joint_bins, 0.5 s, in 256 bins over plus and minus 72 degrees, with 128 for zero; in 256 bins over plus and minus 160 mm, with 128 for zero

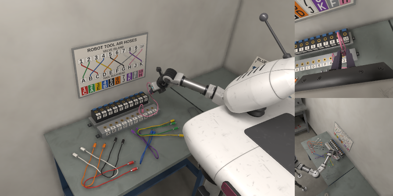R joints 61 93 -83 99 -105 65 34, 879 -91 189, 59 8 -80, 13 -99 0, 14. Torso joints 620. Base. Camera -142 542 1025, 69 -41 -60, -47 -88 6

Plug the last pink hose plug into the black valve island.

113 117 124 102 111 103 122 1 128 128 128 128
